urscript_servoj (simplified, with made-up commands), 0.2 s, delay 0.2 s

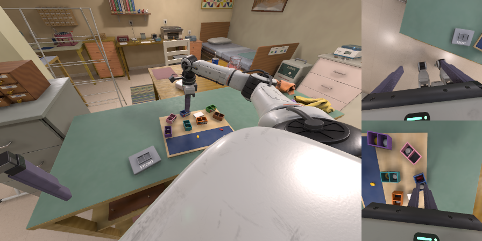R joints 64 67 -58 74 -102 94 -44, 478 -517 52, 0 0 -100, 75 -66 0, 14. L joints 108 34 -82 116 -69 99 -95, 350 106 225, 0 0 -100, 0 -100 0, 128. Torso joints 322. Base. Head -48 43. Camera 125 -62 496, 48 -54 -68, -75 -66 0
right: servoj([1.1089, 1.1650, -1.0166, 1.2945, -1.7738, 1.6414, -0.7716])
right: rq_move(228)
left: servoj([1.8769, 0.5947, -1.4346, 2.0272, -1.2028, 1.7274, -1.6619])
left: rq_move(0)
set_torso([0.322])
set_base([0.000, 0.000, 0.0000])
set_head([-0.8438, 0.7539])

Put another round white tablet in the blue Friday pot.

right: rq_move(204)
set_head([-0.8426, 0.7539])
